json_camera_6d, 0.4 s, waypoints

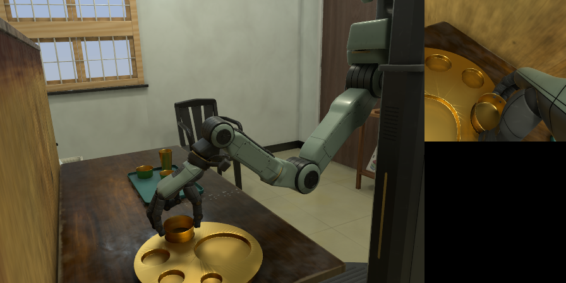R -89 216 850, 5 97 25, -97 11 -23, 72, tips 20 9 149, 31 100 150, 8 100 150, -13 51 68. Base. Camera 1185, -5 -97 -25
{"arm": {"position": [-0.089, 0.216, 0.850], "rotation": [0.247, 0.230, -0.941, -0.967, 0.112, -0.227], "gripper": 0.072, "thumb": [0.020, 0.009, 0.149], "index": [0.031, 0.100, 0.150], "middle": [0.008, 0.100, 0.150], "ring": [-0.013, 0.051, 0.068]}, "base": [0.000, 0.000, 0.000]}

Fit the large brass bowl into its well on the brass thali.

{"arm": {"position": [-0.090, 0.221, 0.851], "rotation": [0.247, 0.230, -0.941, -0.967, 0.112, -0.227], "gripper": 0.070, "thumb": [0.020, 0.008, 0.149], "index": [0.031, 0.101, 0.150], "middle": [0.008, 0.100, 0.150], "ring": [-0.013, 0.051, 0.068]}, "base": [0.000, 0.000, 0.000]}
